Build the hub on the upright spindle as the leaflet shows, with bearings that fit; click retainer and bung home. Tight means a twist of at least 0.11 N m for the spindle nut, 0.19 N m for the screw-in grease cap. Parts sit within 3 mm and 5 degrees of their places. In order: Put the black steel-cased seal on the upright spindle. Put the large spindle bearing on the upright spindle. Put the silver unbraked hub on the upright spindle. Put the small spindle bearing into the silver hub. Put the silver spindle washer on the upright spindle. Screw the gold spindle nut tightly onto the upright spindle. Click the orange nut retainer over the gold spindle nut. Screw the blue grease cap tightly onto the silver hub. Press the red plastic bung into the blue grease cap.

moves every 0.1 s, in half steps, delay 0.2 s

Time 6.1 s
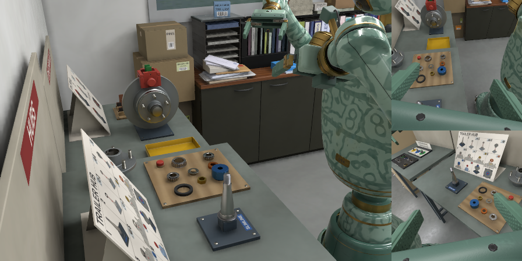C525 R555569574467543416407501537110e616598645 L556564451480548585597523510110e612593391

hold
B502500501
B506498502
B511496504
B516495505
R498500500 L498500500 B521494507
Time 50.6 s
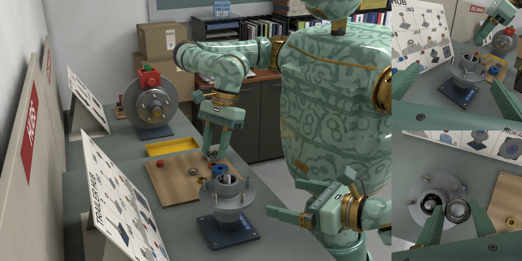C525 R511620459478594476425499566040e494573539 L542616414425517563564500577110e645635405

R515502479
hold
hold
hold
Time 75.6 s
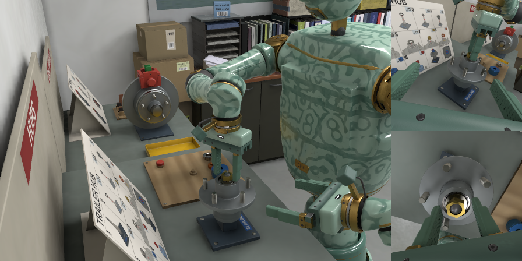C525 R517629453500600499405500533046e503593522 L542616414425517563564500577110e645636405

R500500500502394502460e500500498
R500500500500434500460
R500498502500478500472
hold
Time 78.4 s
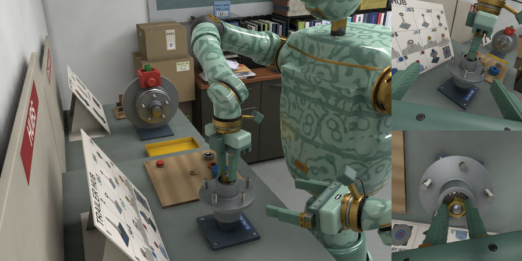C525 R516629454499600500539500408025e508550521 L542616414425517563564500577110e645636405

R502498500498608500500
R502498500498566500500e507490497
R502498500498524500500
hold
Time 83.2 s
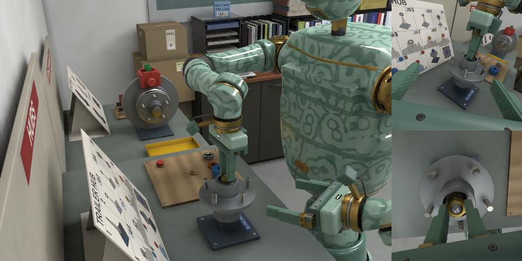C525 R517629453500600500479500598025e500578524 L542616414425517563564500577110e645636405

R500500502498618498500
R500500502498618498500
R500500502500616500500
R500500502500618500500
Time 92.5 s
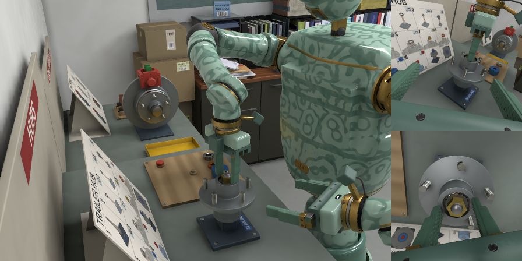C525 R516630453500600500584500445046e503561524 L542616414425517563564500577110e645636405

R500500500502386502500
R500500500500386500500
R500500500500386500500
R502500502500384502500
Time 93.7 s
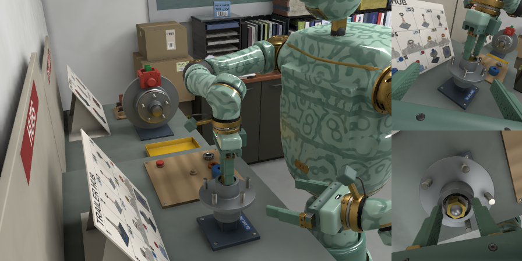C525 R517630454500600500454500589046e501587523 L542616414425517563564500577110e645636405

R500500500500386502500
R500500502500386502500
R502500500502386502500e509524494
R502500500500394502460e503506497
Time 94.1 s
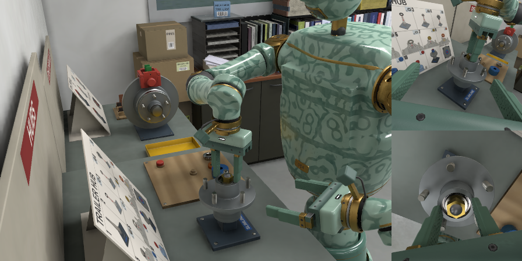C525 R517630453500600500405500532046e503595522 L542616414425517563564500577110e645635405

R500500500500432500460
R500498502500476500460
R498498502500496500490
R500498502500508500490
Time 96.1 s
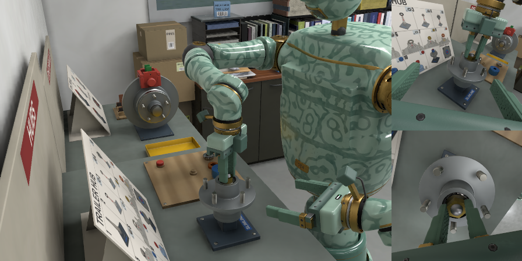C525 R517630453500600500573500569025e501568524 L542616414425517563564500577110e645635405

R500498500500610500500
R500498500498610498500
R500498500498610498500
R500498502500600500500
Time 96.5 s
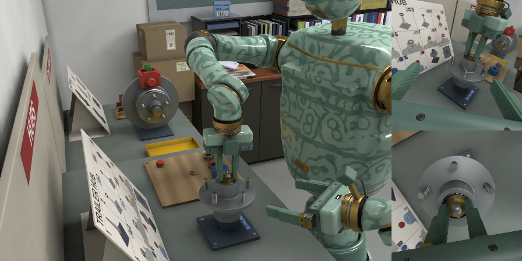C525 R517630454499600500600501494025e503560523 L542616414425517563564500577110e645635405

R500498502500562500500
R500498500498522500500
R500498500500506500500
hold
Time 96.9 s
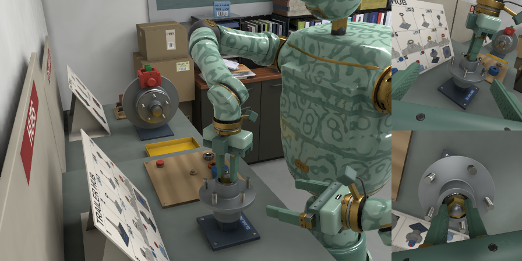C525 R517630454499600500581501441025e505555522 L542616414425517563564500577110e645635405

hold
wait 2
R500498500498504500521
hold
hold
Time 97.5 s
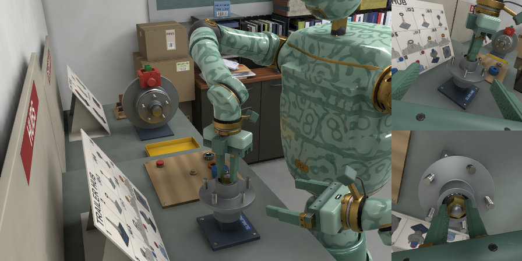C525 R516630453500600499580500440046e505555522 L542616414425517563564500577110e645635405

hold
hold
hold
R500466510502500498500
R500436520502492498500
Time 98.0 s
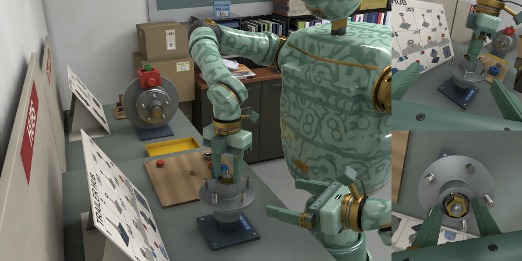C525 R516630453500600499579500439046e505555523 L542616414425517563564500577110e645635405

R499448543504458499500
R498482565509422498500
R493508578511406498500
R492520586513400499500
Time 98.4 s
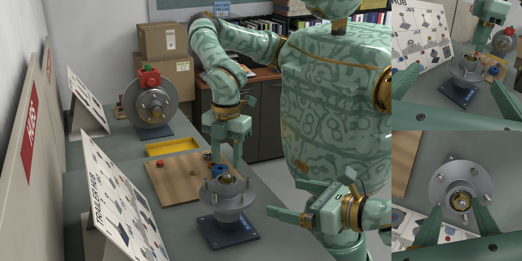C525 R516621462501600503594500465046e502551530 L542616414425517563564500577110e645635405

R491526588512400501500
R492528586511400504500
R490532586511400506500
R490534584509402506500
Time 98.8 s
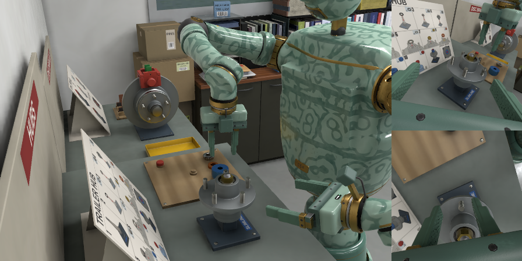C525 R515625478497600509595500530046e495559543 L542616414425517563564500577110e645635405

R491538580507402506500
R492540578505400505500
R492540576505402507500
R492540574503402507500
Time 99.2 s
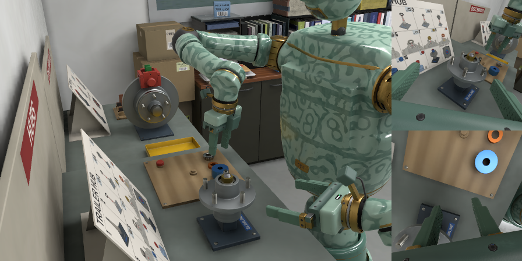C525 R513633496486599507550501587046e491571560 L542616414425517563564500577110e645635405

R486540566503402507500
R477540560501404506500
R468540554501404506500
R464540552498406508500
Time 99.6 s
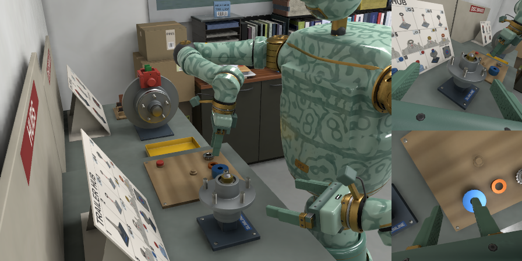C525 R509643512481598493469501595046e493586584 L542616414425517563564500577110e645635405

R474544556497406505500
R487548563497404505500
R517552557495406505500
R543556546495410505500
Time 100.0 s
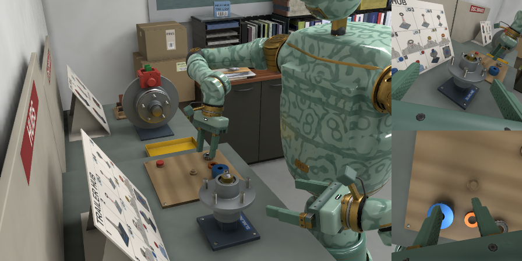C525 R504651523487597481420501559046e506593608 L542616414425517563564500577110e645635405

R543540530495436503500
R522520513498468500500
R507506504
R502502500500498500500
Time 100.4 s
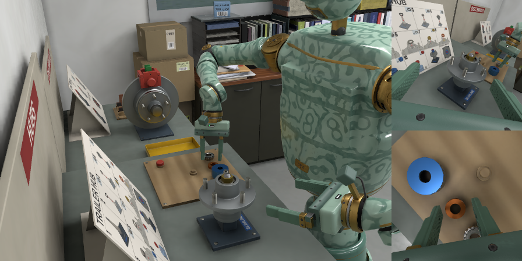C525 R511661531497596472400499509046e514593617 L542616414425517563564500577110e645635405

hold
hold
R500504500
R498512500
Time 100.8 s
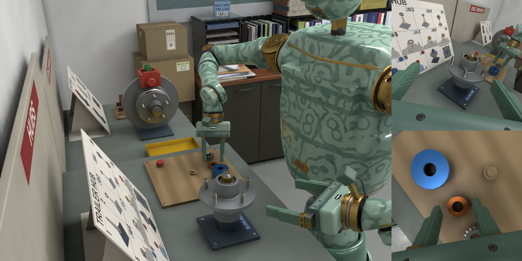C525 R511662531498596472400500506046e514593617 L542616414425517563564500577110e645635405

R500520500
R500522500
R502518500
R500510500
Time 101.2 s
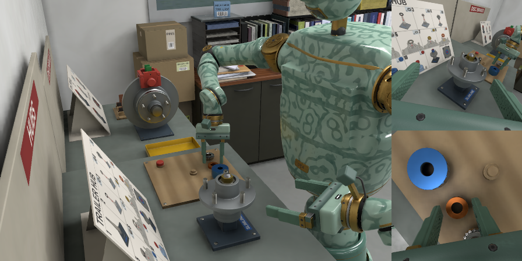C525 R511665531498596472400500506046e514595617 L542616414425517563564500577110e645635405

hold
hold
R502500500500500500460
R502500500500500500460
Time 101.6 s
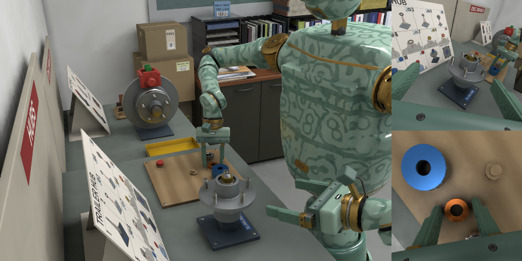C525 R511667531498596472400500506046e514595616 L542616414425517563564500577110e645635405

R500500500500500500465
hold
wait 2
R502460500
R499420496
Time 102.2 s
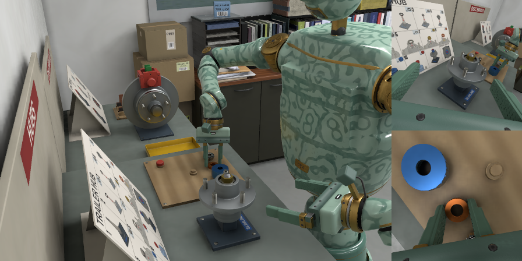C525 R511667531498596472400500506034e514596616 L542616414425517563564500577110e645635405

R480408477500502500500
R467416454
R481428437500504498500
R507440430
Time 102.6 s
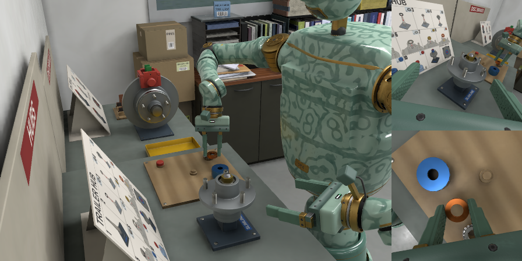C525 R508651528498596472400500507034e510591614 L542616414425517563564500577110e645635405

R525452430500502502500
R532458427500504502500
R528460424
R519462422498502498500
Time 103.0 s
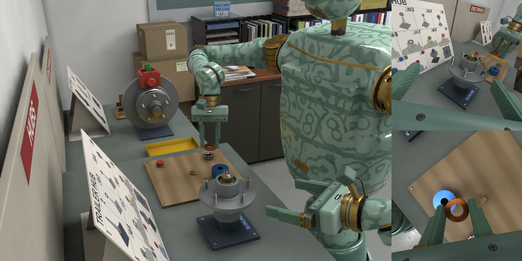C525 R510639513497596473400499510034e499590597 L542616414425517563564500577110e645635405

R511462419498502498500
R509462418498504500500
R508462416
R506464415498504500500
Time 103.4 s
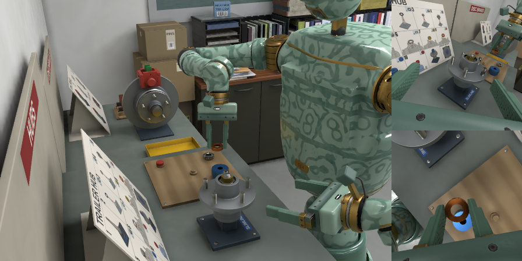C525 R514631495497596473401500512034e491585576 L542616414425517563564500577110e645635405

R506468413
R509474412498504502500
R507482411
R507490409500502500500
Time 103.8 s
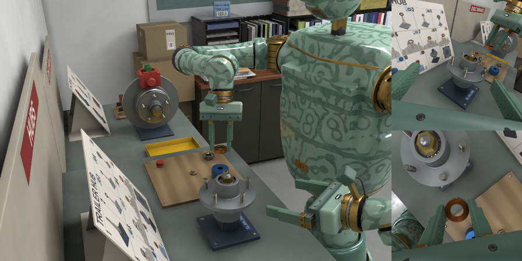C525 R515624474496596473401500515034e490580556 L542616414425517563564500577110e645635405

R506502413500502500500
R505508421498504502500
R503508449
R500504480
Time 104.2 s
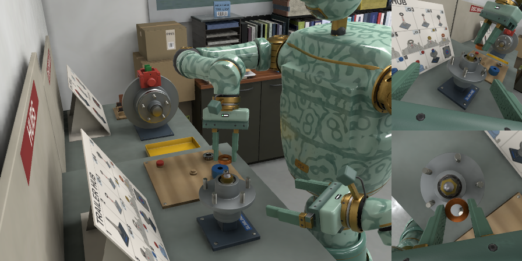C525 R516623457496596474401500517034e494579537 L542616414425517563564500577110e645635405

hold
hold
hold
hold
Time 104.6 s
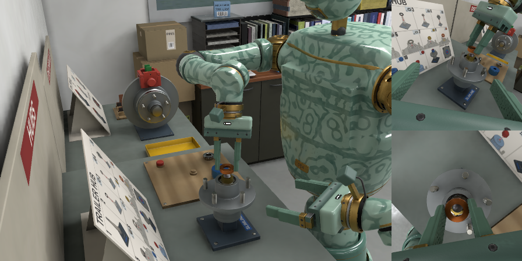C525 R516624453495596473402500518034e495580535 L542616414425517563564500577110e645635405

R502504500
R502512502
R502518502
R500520500
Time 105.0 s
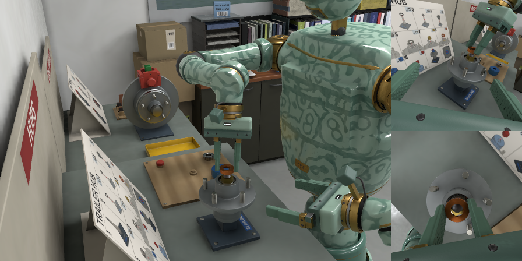C525 R517626453495596473402500518034e495581535 L542616414425517563564500577110e645635405

R500518500
R502516500
R500514502
R500514502
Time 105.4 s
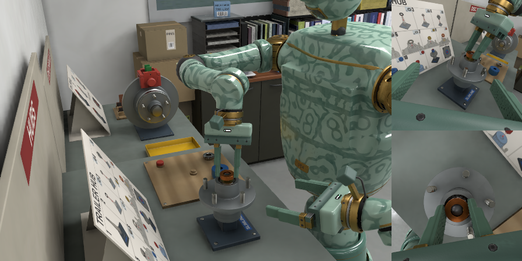C525 R517629453495596473402500518034e495583535 L542616414425517563564500577110e645635405

R500518502
R500522502
R500522500
hold
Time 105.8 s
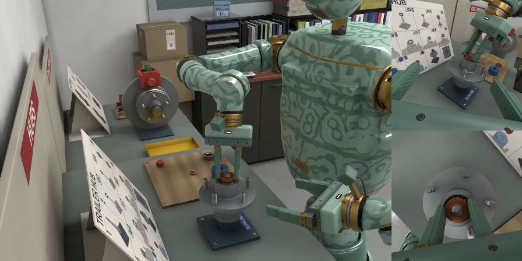C525 R517630453494596472402499518034e495584536 L542616414425517563564500577110e645635405

hold
R500514500
R500508502
R500500502
R500494502
R500492500
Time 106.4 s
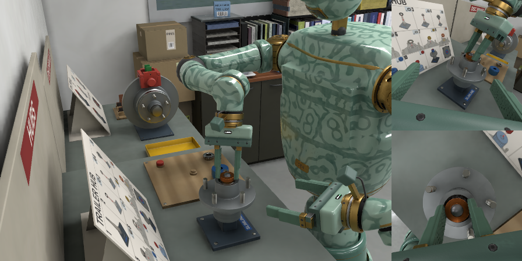C525 R517630453494596472402499518034e495584536 L542616414425517563564500577110e645635405

hold
hold
hold
R500492500500500500511
hold
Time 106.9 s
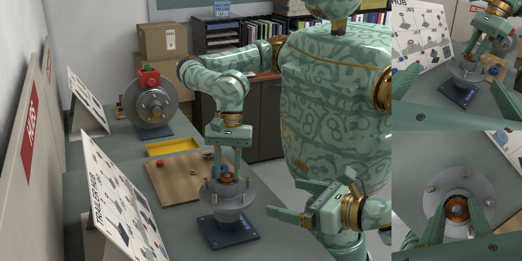C525 R517630453495596473402499518034e495583535 L542616414425517563564500577110e645635405

hold
hold
R500500502
hold
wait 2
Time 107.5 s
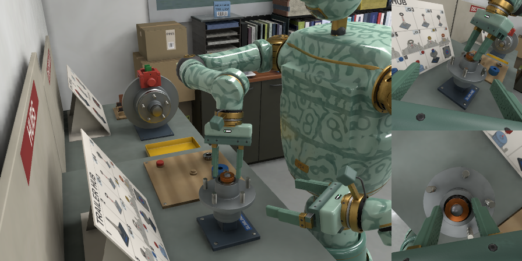C525 R517629453495596473402499518045e495583535 L542616414425517563564500577110e645635405

R501460513500500498522
R502430529502500498500 L499502504
R501456562506504499500 L495516522502498502500
R501502590513508499500 L490532539
R498528604513510497500 L486540548502496502500
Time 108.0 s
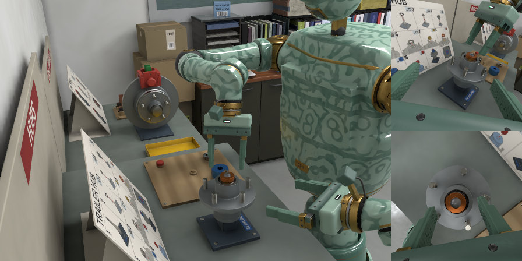C525 R517620459495597475402500519067e493576540 L541618416424516563564500577110e645637407

R498540606513510495500 L486542548502496502500
R501550602515510495500 L488542548502498502500
R500556596515510497500 L488540547503498503500
R499564592513510497500 L486540546503496503500
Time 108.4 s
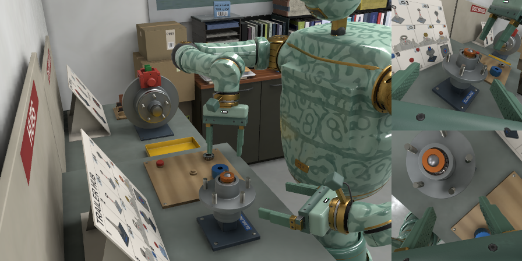C525 R516628481496599484403500526067e490577557 L538627426422514562562500578110e646642415

R500568588511508496500 L486540546502496502500
R502570586511508496500 L488540547502498502500
R500572584513510497500 L489538543502498502500e497520542
R500568578511510496500 L492524527
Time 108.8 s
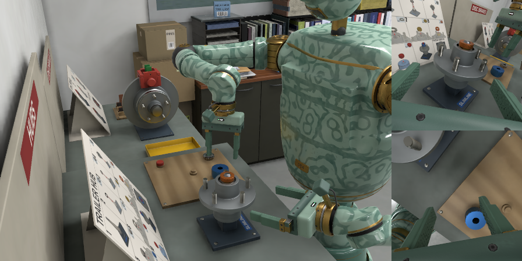C525 R516641498497600492405500532067e491585572 L535635435421512560560500580110e646647423

R501560570509508496500
R502540547507506497500 L502500500
R500518520
hold
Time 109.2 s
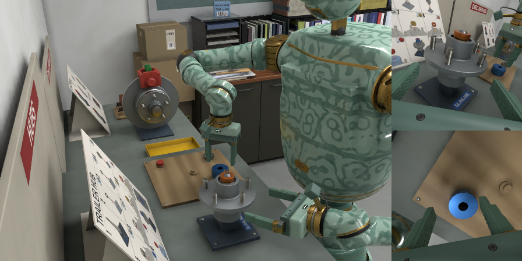C525 R517655514500600499407501538067e494591584 L534639440420511560560500580110e646648427

hold
hold
R500506502
R498514502
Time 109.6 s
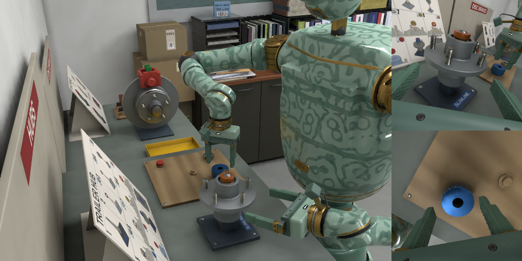C525 R517656516500600500408500539067e494592584 L534639440420511560560500580110e646648427

R498532502
R500544502
R502534500
R500516500
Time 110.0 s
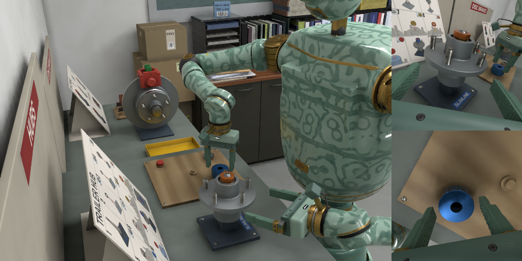C525 R516662516500600500408500539067e495596584 L534639439420511560560500580110e646648427

hold
hold
R502498500500500500460
R502498500500500500460
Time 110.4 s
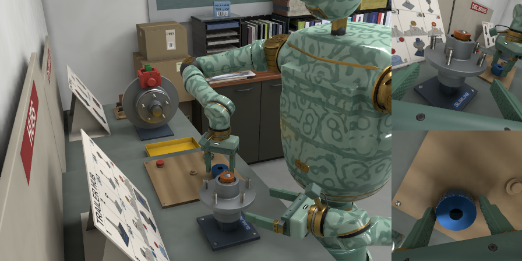C525 R516664516500600500408500538067e495597585 L534639439420511560560500580110e646648427

R500500500500500500460
R500500500500500500490
R500500500500500502490
R500500500500500502490
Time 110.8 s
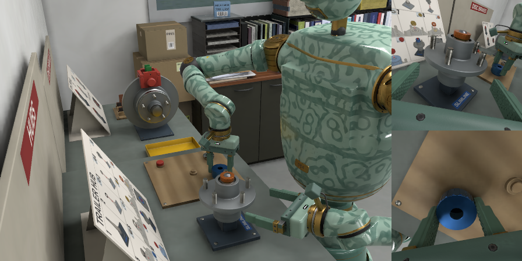C525 R516664516500600500408500539053e495597584 L534639439420511560560500580110e646648427

hold
hold
hold
R500500500500500500500
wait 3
R500456500 L491520506505500505500
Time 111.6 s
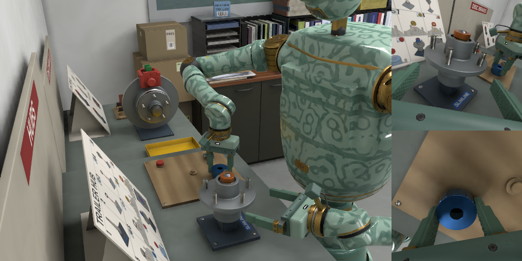C525 R516664516500600500408500538053e495597584 L534639439420511560560500580110e646648427

R500414498500498500500 L481536512508500510500
R503398488500486500500 L473532521506500509500
R503402476502474500500 L468518524
R503412456502470500500 L466508525
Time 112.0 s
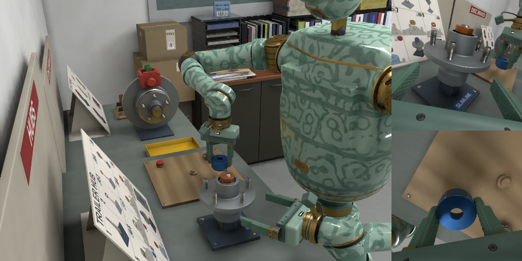C525 R516650515500600499406500534053e494588584 L530645442420504560560500580110e643651432

R501422437502470498500 L464502527
R502436423500468498500 L464500527
R502446415500468500500 L464500525500500500470
R503452411500470502500 L468500526
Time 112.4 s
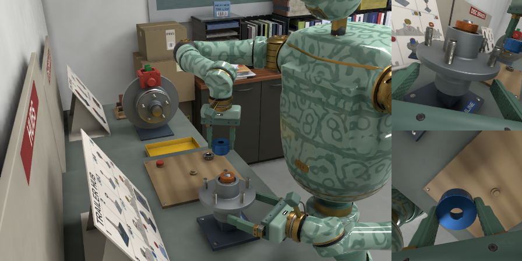C525 R516633502500600501401500512053e490577570 L522646448420504560560500580110e636653433

R503454411498470500500 L470498524
R503458409498468500500 L475498519500498500500
R503464409498468500500 L481498514e481506514
R502474404498470502500 L490498508
